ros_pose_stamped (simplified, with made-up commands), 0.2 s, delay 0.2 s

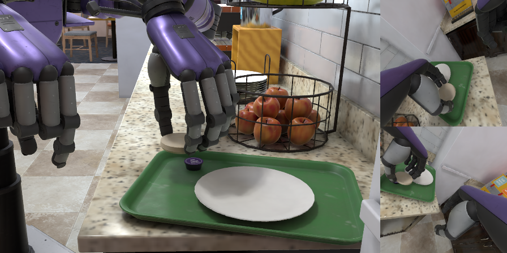R 767 -254 122, 0 0 -100, 100 4 0, 33, tips 26 41 218, 26 124 220, 11 76 130, -17 70 116, -37 68 105. L 849 6 93, -2 2 -100, -96 27 2, 74, tips 26 -32 218, 37 -132 219, 7 -132 219, -22 -127 213, -48 -131 191. Camera 1374 -618 382, -59 74 -32, 78 63 1
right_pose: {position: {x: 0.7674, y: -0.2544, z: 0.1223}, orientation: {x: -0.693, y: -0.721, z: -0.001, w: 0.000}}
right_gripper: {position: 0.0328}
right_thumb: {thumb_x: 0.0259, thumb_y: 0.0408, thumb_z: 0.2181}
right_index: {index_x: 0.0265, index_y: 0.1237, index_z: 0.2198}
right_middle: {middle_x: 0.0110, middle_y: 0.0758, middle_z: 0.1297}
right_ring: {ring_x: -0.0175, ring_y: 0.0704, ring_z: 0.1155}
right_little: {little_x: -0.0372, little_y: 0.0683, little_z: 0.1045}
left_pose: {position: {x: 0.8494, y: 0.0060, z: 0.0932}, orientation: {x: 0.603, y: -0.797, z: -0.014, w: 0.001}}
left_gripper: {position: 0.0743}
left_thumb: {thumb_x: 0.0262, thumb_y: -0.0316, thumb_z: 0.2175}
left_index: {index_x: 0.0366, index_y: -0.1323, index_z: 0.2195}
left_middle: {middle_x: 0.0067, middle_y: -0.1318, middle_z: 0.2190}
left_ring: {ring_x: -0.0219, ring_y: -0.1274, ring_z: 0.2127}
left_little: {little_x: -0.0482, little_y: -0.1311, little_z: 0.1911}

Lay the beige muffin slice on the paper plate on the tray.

right_pose: {position: {x: 0.7674, y: -0.2545, z: 0.1219}, orientation: {x: -0.693, y: -0.721, z: -0.001, w: 0.001}}
right_thumb: {thumb_x: 0.0259, thumb_y: 0.0407, thumb_z: 0.2182}
right_index: {index_x: 0.0260, index_y: 0.1235, index_z: 0.2197}
right_middle: {middle_x: 0.0110, middle_y: 0.0761, middle_z: 0.1292}
right_ring: {ring_x: -0.0176, ring_y: 0.0702, ring_z: 0.1150}
right_little: {little_x: -0.0366, little_y: 0.0684, little_z: 0.1047}
left_pose: {position: {x: 0.9400, y: -0.0002, z: 0.0974}, orientation: {x: 0.708, y: -0.706, z: 0.005, w: -0.011}}
left_gripper: {position: 0.0593}
left_thumb: {thumb_x: 0.0263, thumb_y: -0.0352, thumb_z: 0.2174}
left_index: {index_x: 0.0366, index_y: -0.1297, index_z: 0.2194}
left_middle: {middle_x: 0.0067, middle_y: -0.1312, middle_z: 0.2188}
left_ring: {ring_x: -0.0219, ring_y: -0.1273, ring_z: 0.2128}
left_little: {little_x: -0.0482, little_y: -0.1308, little_z: 0.1911}
